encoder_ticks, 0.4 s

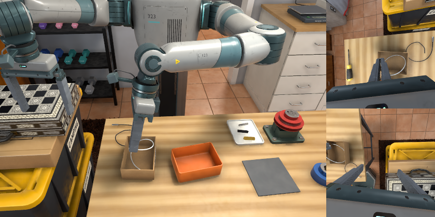R joints 108 42 -95 86 -78 98 -136, 659 -297 1047, 0 0 -100, 0 -100 0, 128. L joints 97 15 -91 85 85 -76 -4, 708 -34 967, 26 -18 -95, -94 -28 -20, 6. Torso joints 639. Camera 1161 100 1475, -78 -8 -62, -11 99 0
3273,2531,973,3029,1165,3165,502,128,3149,2219,1013,3014,3020,1183,2003,6,639

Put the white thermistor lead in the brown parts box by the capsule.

3273,2531,973,3029,1165,3165,502,128,3077,2251,1006,3048,2948,1285,1957,5,639
